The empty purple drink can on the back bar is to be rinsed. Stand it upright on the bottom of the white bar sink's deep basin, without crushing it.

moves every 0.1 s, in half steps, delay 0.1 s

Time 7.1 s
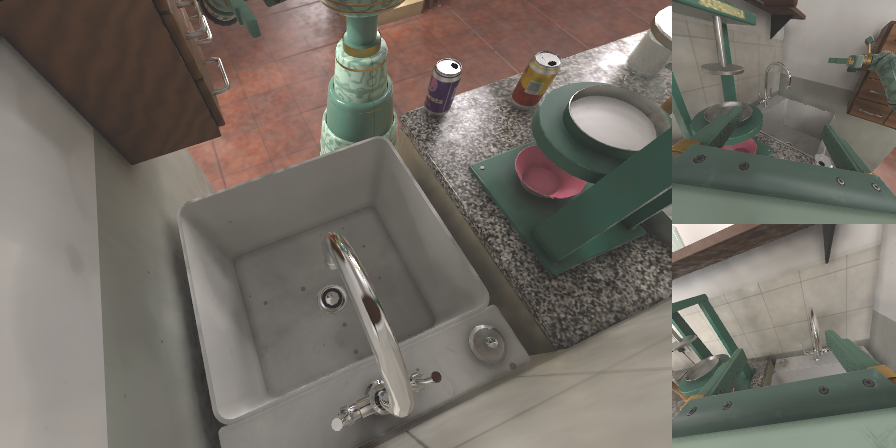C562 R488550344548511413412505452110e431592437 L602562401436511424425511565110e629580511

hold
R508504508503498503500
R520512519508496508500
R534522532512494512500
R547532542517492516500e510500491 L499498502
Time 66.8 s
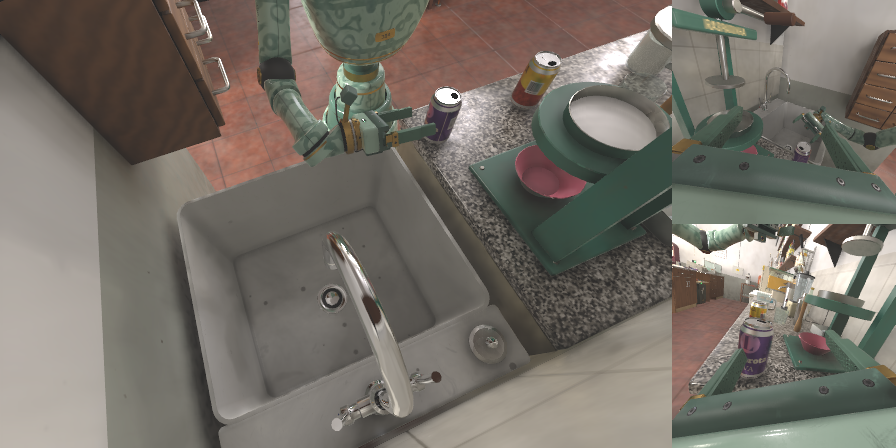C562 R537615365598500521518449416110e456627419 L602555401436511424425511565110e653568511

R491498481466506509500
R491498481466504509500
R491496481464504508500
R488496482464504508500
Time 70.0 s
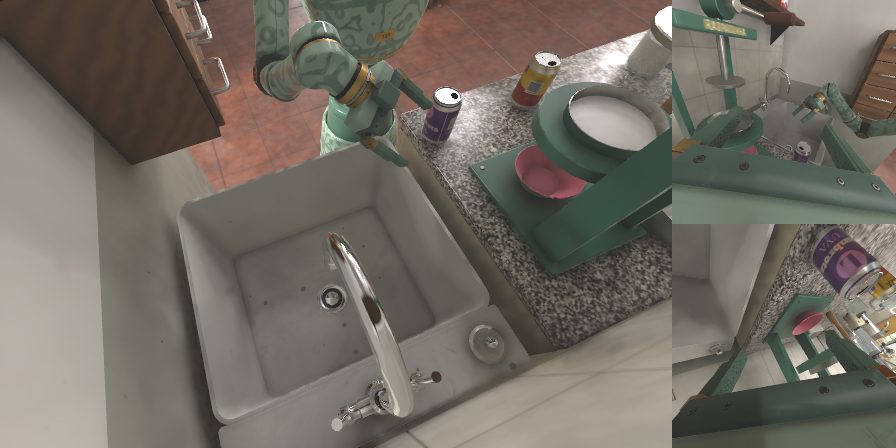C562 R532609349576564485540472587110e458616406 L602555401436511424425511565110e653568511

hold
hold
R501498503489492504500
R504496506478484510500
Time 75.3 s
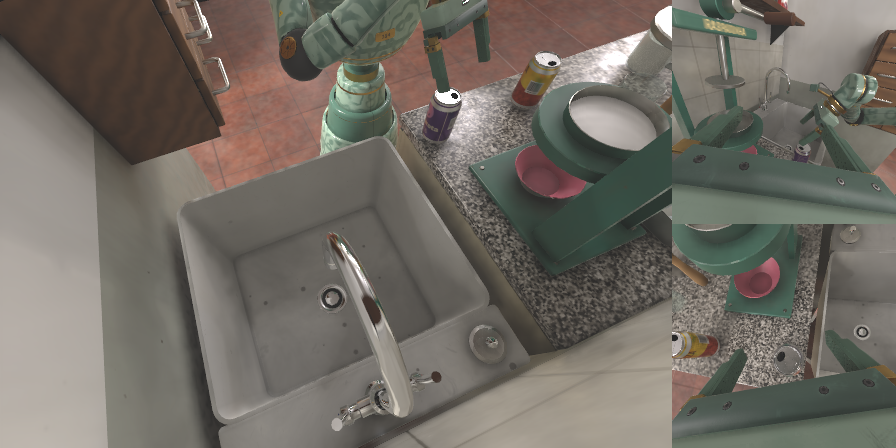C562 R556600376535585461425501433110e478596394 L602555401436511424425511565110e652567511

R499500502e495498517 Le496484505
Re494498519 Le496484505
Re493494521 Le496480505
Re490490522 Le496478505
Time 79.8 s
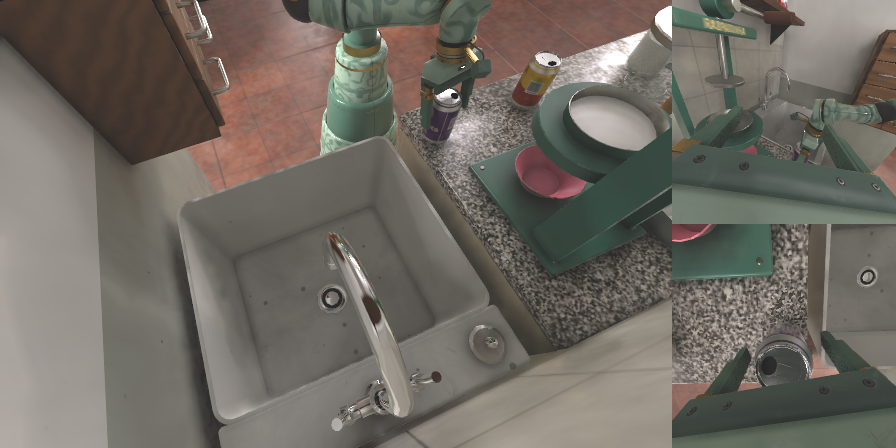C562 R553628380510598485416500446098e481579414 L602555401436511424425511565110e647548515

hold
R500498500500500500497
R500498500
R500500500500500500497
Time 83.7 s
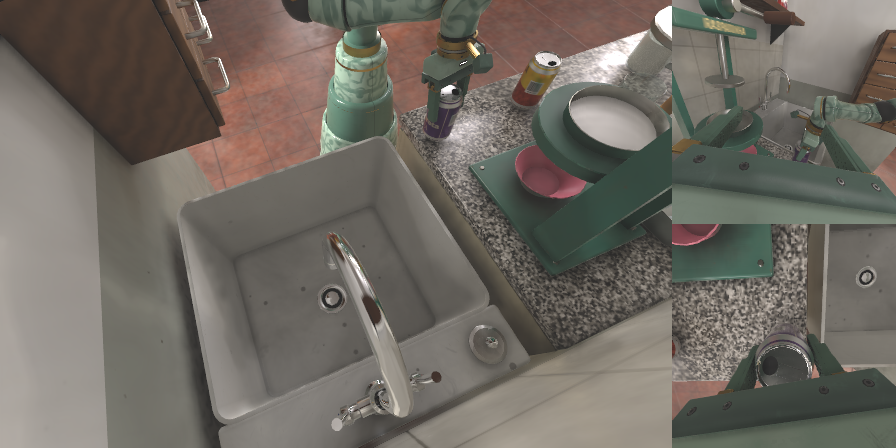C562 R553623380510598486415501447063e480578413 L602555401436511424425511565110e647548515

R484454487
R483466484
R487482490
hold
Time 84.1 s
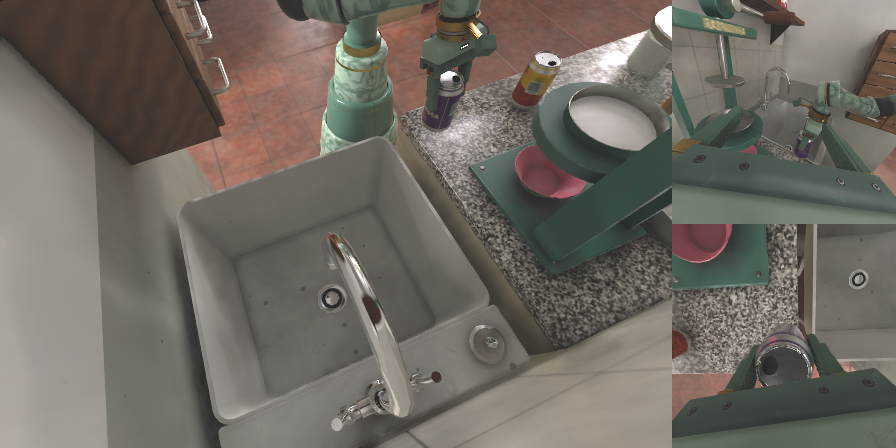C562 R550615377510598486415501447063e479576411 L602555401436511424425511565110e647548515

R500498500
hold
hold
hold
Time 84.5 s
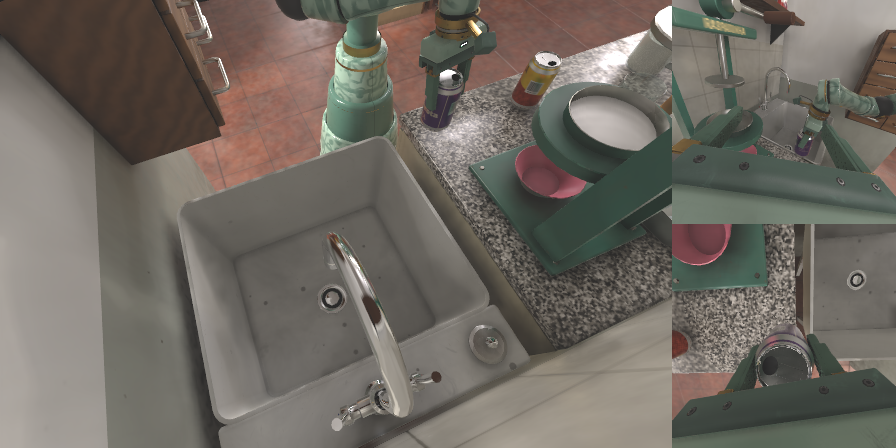C562 R550614377510599486415501447063e478576410 L602555401436511424425511565110e647548515

R487500490500506500500
R473502477500514500500
R459504465500522500500e479504498
R448504454500526500500
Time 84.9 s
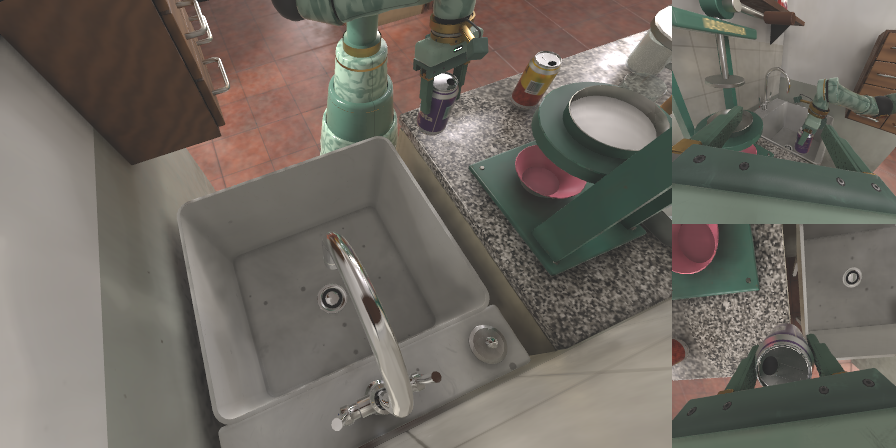C562 R546614374509599485412501453063e477576410 L602555401436511424425511565110e647548515

R441504446499530502500
R435506444499534502500
R431506442500536500500
R432508440500536500500
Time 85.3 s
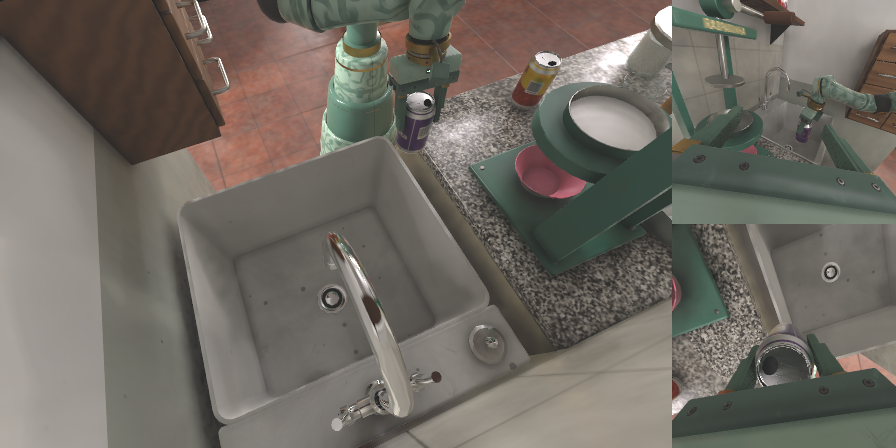C562 R530616360504599484402500479063e468575407 L602555401436511424425511565110e647548515

R434512441498536499500
R436516442498534499500
R437524444500534500500
R440534448499534502500
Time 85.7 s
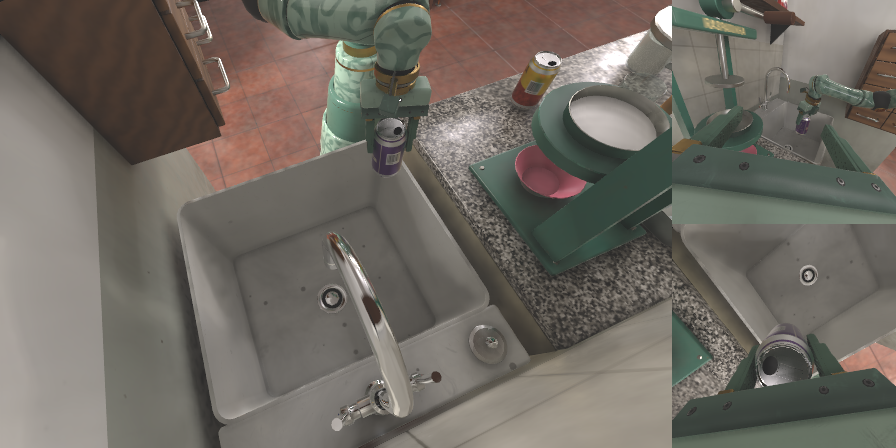C562 R516620347499599483400501506063e464573405 L602555401436511424425511565110e647548515

R444546452499536502500
R452556460498536499500
R461568468498534499500
R472574475500532500500
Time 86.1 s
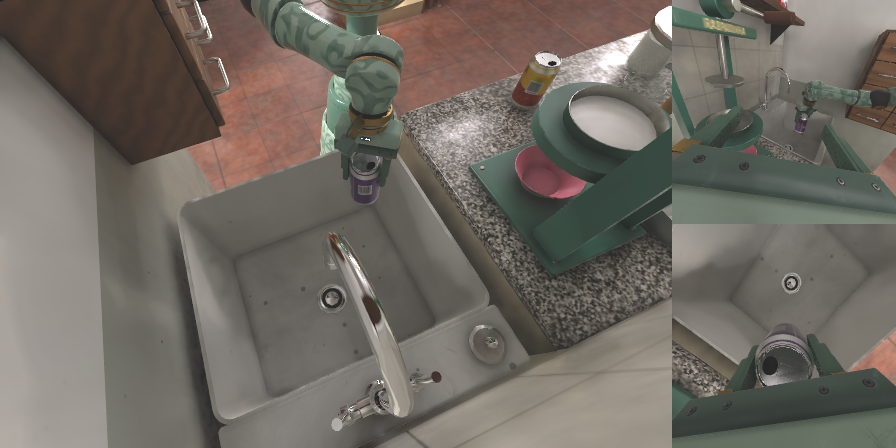C562 R505633338494599484406500533063e465572404 L602555401436511424425511565110e647548515

R485568485500528500500
R492560494497524501500
R497544497497518501500
R500530500500514500500
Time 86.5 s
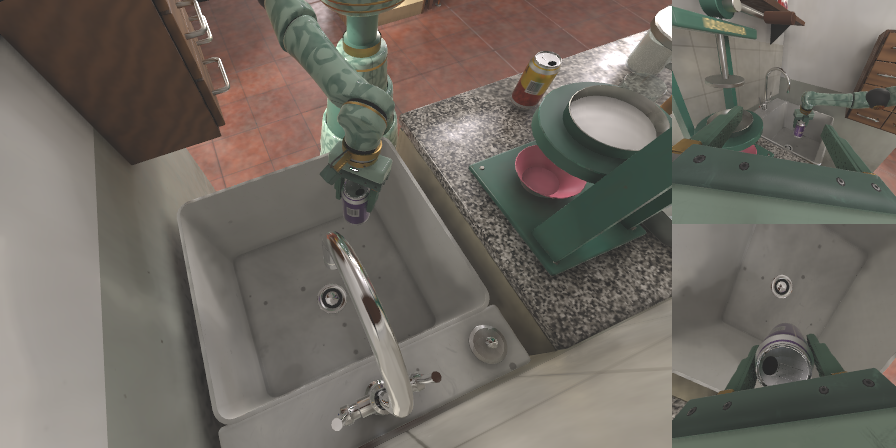C562 R502645335491598485413500549063e471570404 L602555401436511424425511565110e647548515

R502516501
hold
hold
hold
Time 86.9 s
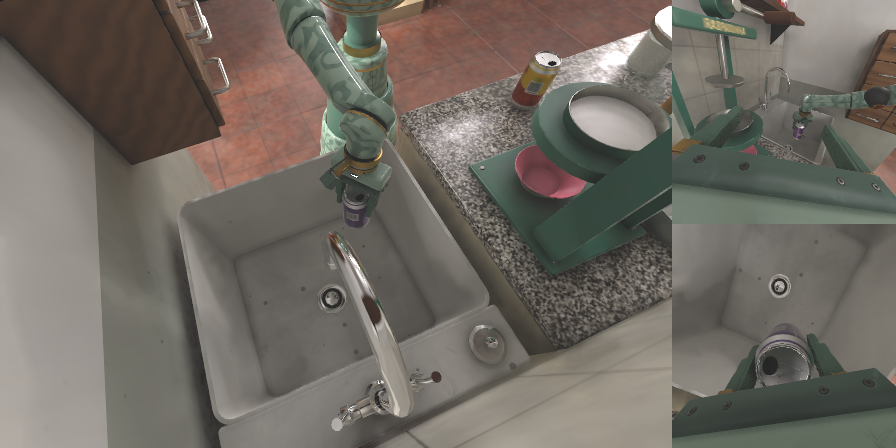C562 R502648335491598485415500553063e476568403 L602555401436511424425511565110e647548515

hold
R499502502 L500498500
R499506502e495514502 Le503502499
R500510500e497520503 L499498502
R498514499e497524503 Le504508500
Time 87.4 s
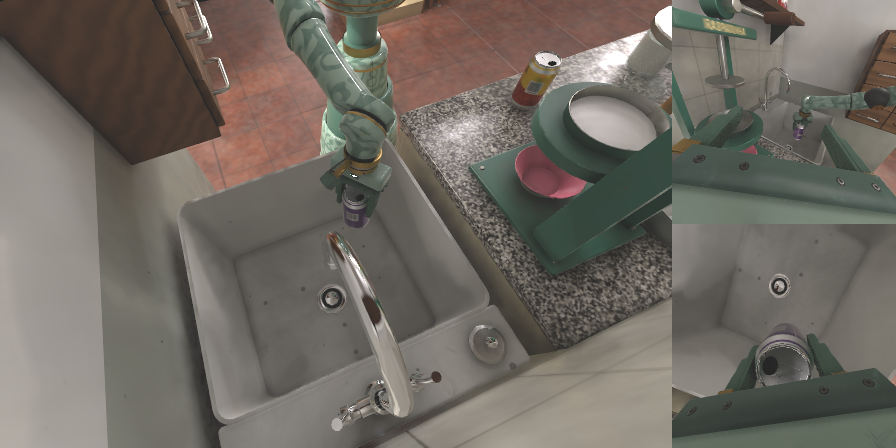C562 R502649336491599485415500553063e476569404 L602555401436511424425511565110e647548515

R500518500e497526501 Le503510499
R500522500e496530500 Le505512498
R500526500e496536500 L498496499e505512498
R500530500e493540501 L500496500e505514498
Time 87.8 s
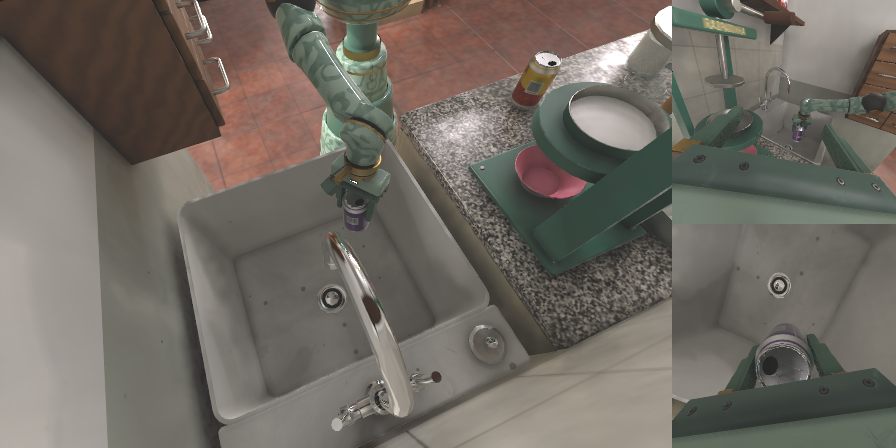C562 R502654335491598485415500553063e475577404 L602554401436511424425511565110e648551514

R500534500e493544501 Le505518498
R499536502e493548501 Le505520498
R500538500e493550501 Le506520496
R498540499e494552499 L500496500e506522496
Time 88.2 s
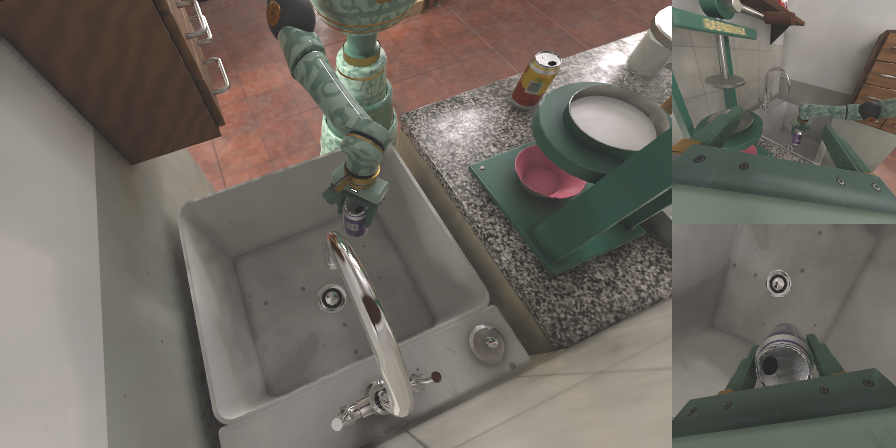C562 R502662336491599486415500553063e474584404 L602554401436511424425511565110e649554514

R498540499e491554500 Le506524496
R500542500e491554500 Le507524494
R499544502e494554499 Le507524494
R500542500e494552499 Le505526493
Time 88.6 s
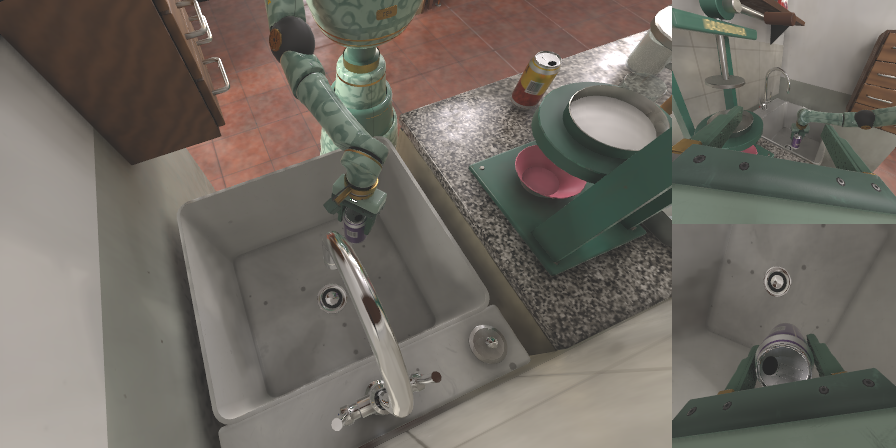C562 R502673336491599486415500553063e472599404 L602554401436511424425511565110e651561513

R500542500e494552499 Le505526493
R499542502e494554499 Le506526492
R500542500e494554499 Le506528492
R498540499e492554499 Le506528492
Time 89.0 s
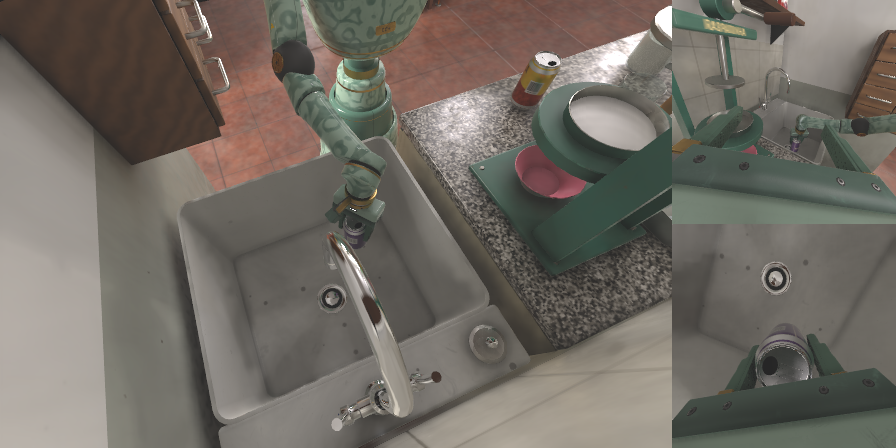C562 R502681336491599486415500553063e471608404 L602554401436511424425511565110e652565512

R497536501e492554499 Le505528489
R500534500e492552499 Le505528489
R500530500e494546499 Le505526489
R500528500e494538499 Le504522491
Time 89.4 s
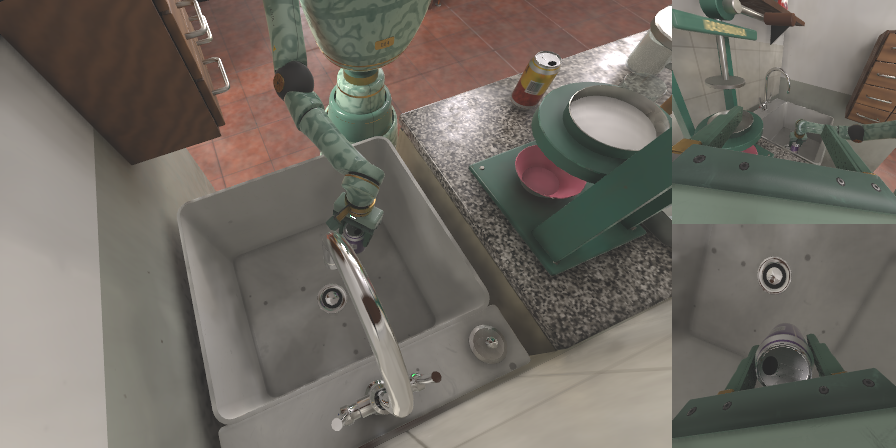C562 R502690335491599486415500553063e469622403 L602554401436511424425511565110e654573509

R500524500e496532498 Le504518491
R499522502e496528500 Le503516493
R499516502e496522500 Le502514494
R500512500e498516499 L498502499
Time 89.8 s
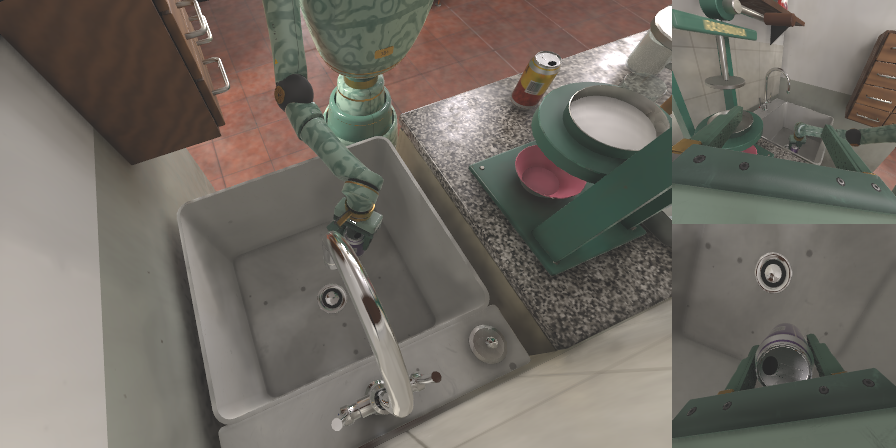C562 R502695335491599486415500552063e468629403 L602554401436511424425511565110e654576508

R500508500e498512499
hold
hold
R499504502
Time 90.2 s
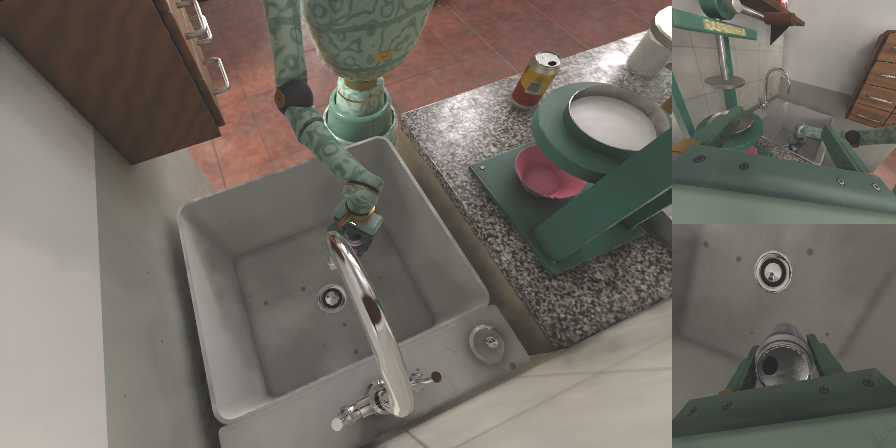C562 R502696335491599486415500553063e468630403 L602554401436511424425511565110e654577507

R499520502
R500540500498500499500
R500558500
R502566501
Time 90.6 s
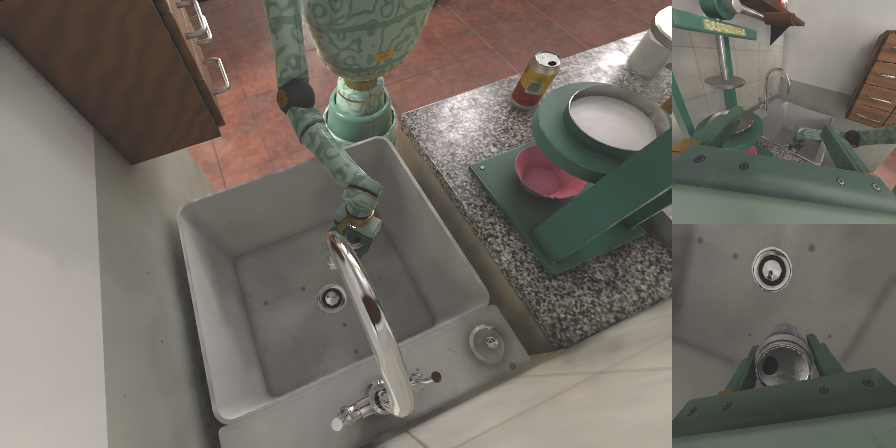C562 R502702335491598485415500553063e469630403 L602555401436511424425511565110e654577507

R502558501
R500544500
R500530500
R501520503
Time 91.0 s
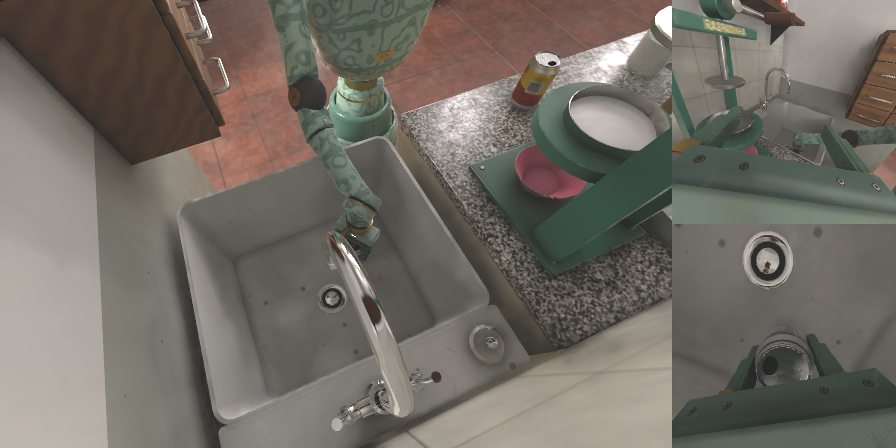C562 R502714335491598485415500553063e478626401 L602555401436511424425511565110e654577507

R500510500
hold
hold
R499500502500500500532
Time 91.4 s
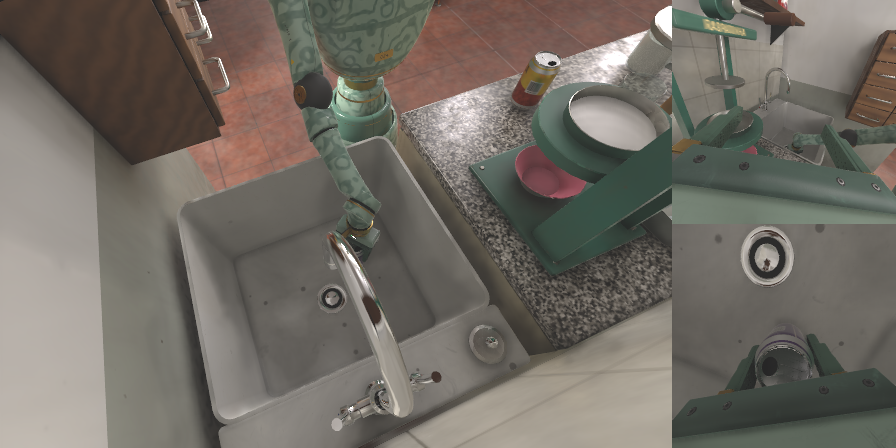C562 R502715335491598485415500553063e480625400 L602555401436511424425511565110e654577507

hold
hold
hold
R500496500
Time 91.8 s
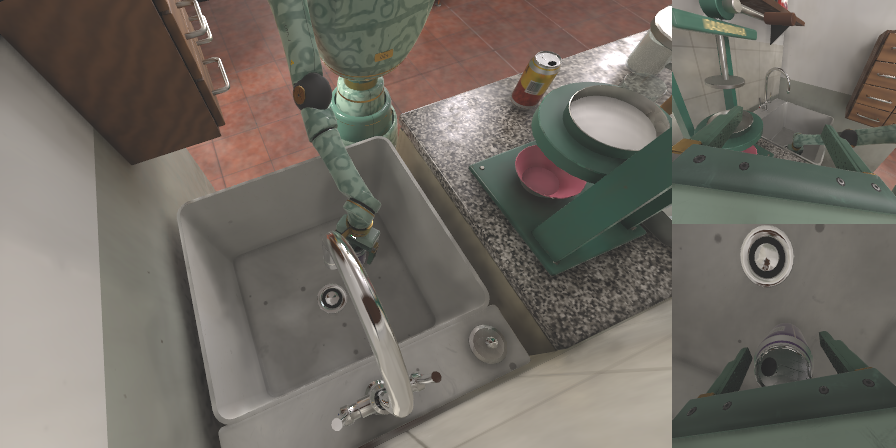C562 R502716335491598485415500553095e480626400 L602555401436511424425511565110e654577507

R500480500
R498460499
R497438501 L499498502
R499420502500502500504
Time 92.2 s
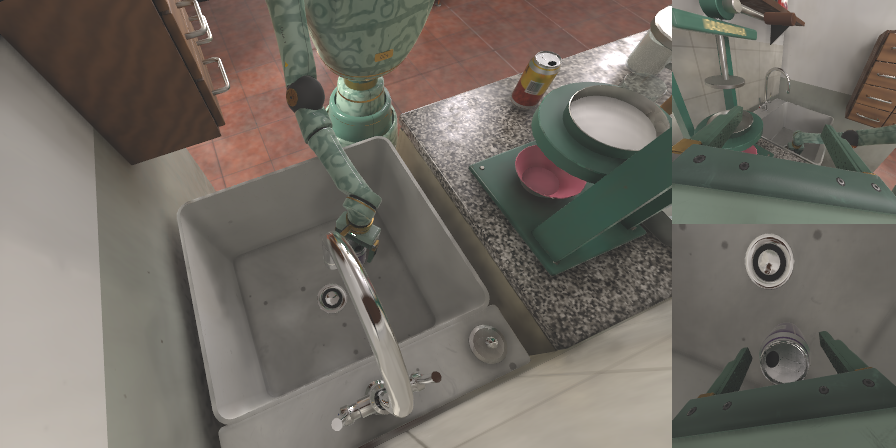C562 R502710335491598485415500553095e475628402 L602555401436511424425511565110e654577507

R497406503499502502500
R496400505496500505508
R495396507491500507500
R492396508484500511503
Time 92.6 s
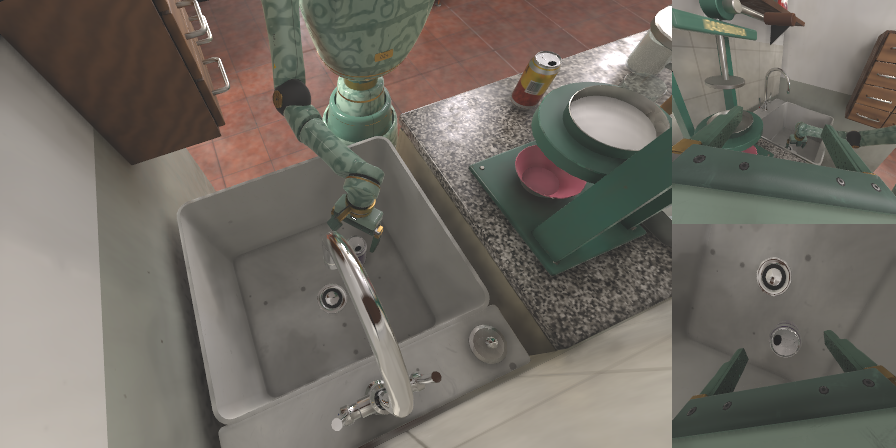C562 R502686336488597481415500553107e465632405 L602555401436511424425511565110e654577507

R491396511481500514500
R489398515481502514500
R491404516484502511500
R491416516488500508500
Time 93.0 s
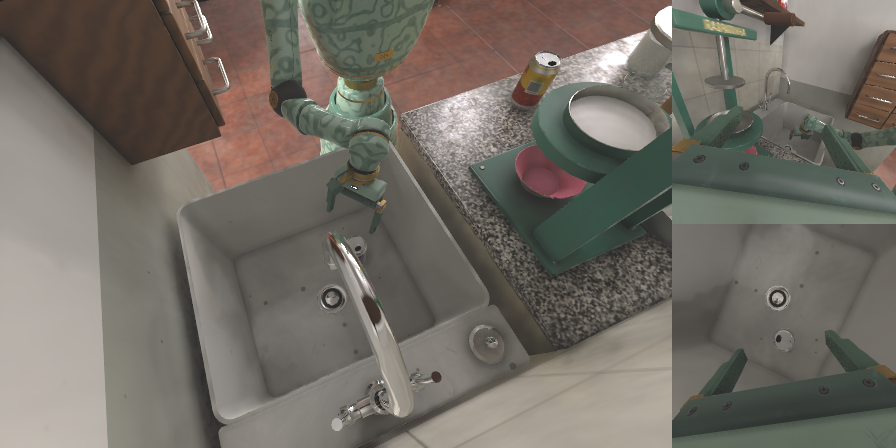C562 R500664339480592467415500553110e464634407 L602555401436511424425511565110e654577507

R494432513493500506500
R496450509
R498474506
R499492502
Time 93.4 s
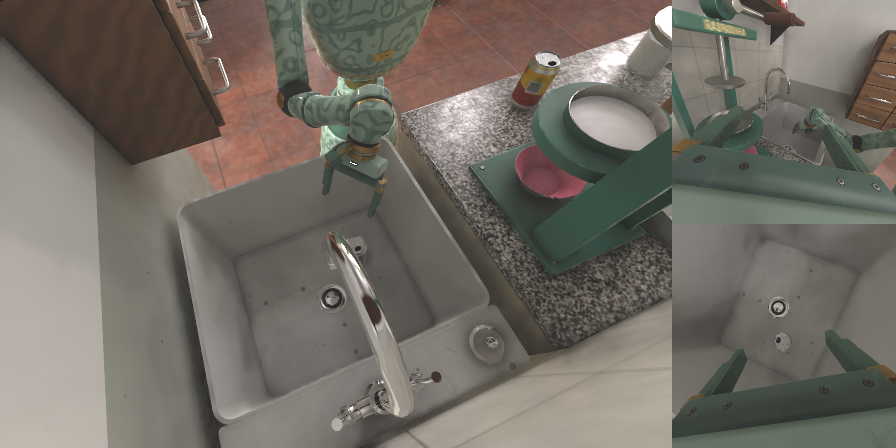C562 R499653341478591464415500553110e468635409 L602555401436511424425511565110e654577507

hold
hold
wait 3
R501500503
hold
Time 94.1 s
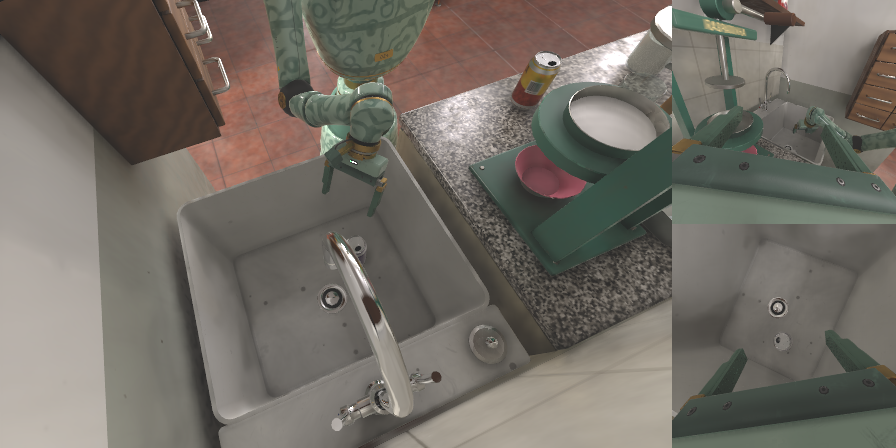C562 R499653341478591465415500553110e469635409 L602555401436511424425511565110e654577507

hold
R500498500
hold
hold
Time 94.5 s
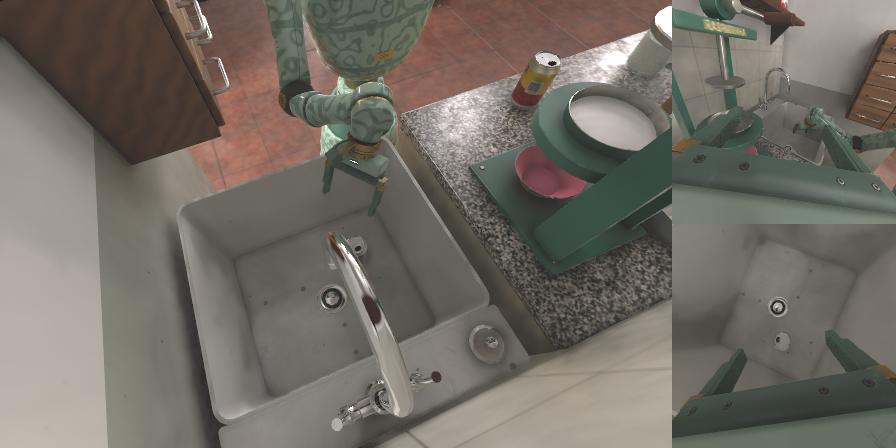C562 R499653341478591465415500553110e469635409 L602555401436511424425511565110e654577507

hold
hold
hold
hold
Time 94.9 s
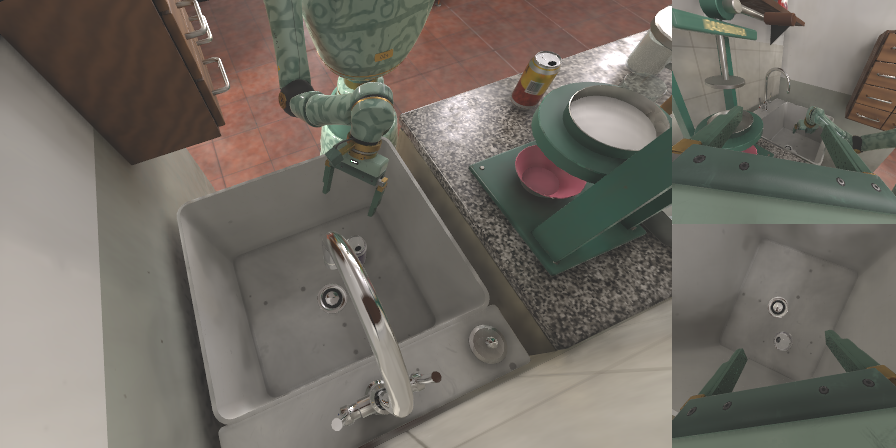C562 R499653341478591465415500553110e469635409 L602555401436511424425511565110e654577507

done
